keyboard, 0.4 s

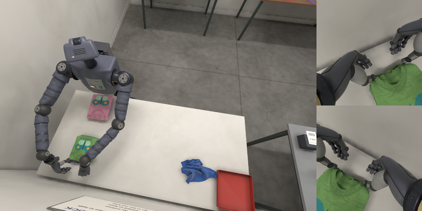R -683 1219 48, 36 90 24, -4 27 -96, 29, tips 15 25 124, 21 69 125, 4 69 126, -12 69 121, -28 71 109. L -568 1220 35, -30 90 32, 18 -28 94, 28, tips 15 -25 124, 21 -68 125, 4 -68 125, -13 -69 121, -27 -71 110. Base. Camera 1298, 0 91 42, 100 -1 0

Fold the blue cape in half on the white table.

R> a2 r15 s4 k4 j1 thumb 0 -1 0 ring 0 2 0 L> d2 r16 s5 k5 z2
